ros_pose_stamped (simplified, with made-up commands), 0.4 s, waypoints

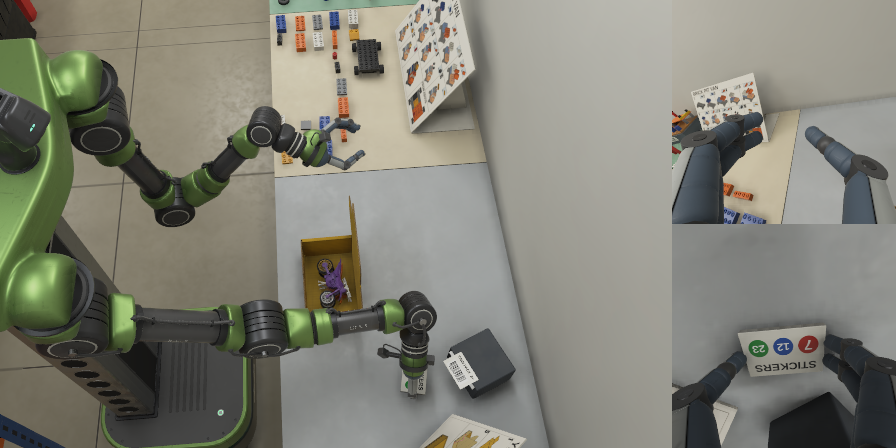R 725 -220 818, 8 -2 -100, 22 98 0, 84, tips 0 -50 145, 12 51 147, -12 50 147. L 626 294 1084, 90 31 -29, 18 -89 -42, 46, tips 0 32 145, 12 -31 146, -12 -31 146. Base. Camera 540 -682 2419, 1 49 -87, 100 -7 -3
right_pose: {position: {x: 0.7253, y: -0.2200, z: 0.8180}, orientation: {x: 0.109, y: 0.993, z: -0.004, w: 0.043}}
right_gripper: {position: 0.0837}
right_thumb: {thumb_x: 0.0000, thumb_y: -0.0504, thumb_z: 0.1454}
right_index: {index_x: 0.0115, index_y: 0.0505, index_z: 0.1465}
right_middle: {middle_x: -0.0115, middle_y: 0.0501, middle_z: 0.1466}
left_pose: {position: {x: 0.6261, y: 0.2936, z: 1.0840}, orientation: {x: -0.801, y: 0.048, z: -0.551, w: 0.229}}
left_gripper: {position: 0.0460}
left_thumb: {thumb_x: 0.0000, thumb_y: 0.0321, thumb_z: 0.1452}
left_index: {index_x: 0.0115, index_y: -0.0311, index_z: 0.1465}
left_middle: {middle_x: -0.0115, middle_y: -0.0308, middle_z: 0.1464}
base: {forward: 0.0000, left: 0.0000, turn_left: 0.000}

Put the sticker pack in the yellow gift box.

right_pose: {position: {x: 0.7231, y: -0.2303, z: 0.8670}, orientation: {x: 0.109, y: 0.993, z: -0.004, w: 0.043}}
right_gripper: {position: 0.0687}
right_thumb: {thumb_x: 0.0000, thumb_y: -0.0388, thumb_z: 0.1454}
right_index: {index_x: 0.0115, index_y: 0.0407, index_z: 0.1465}
right_middle: {middle_x: -0.0115, middle_y: 0.0397, middle_z: 0.1467}
left_pose: {position: {x: 0.6266, y: 0.2931, z: 1.0839}, orientation: {x: -0.801, y: 0.048, z: -0.551, w: 0.229}}
left_gripper: {position: 0.0462}
left_thumb: {thumb_x: 0.0000, thumb_y: 0.0327, thumb_z: 0.1451}
left_index: {index_x: 0.0115, index_y: -0.0309, index_z: 0.1470}
left_middle: {middle_x: -0.0115, middle_y: -0.0309, middle_z: 0.1468}
base: {forward: -0.0005, left: -0.0004, turn_left: 0.000}
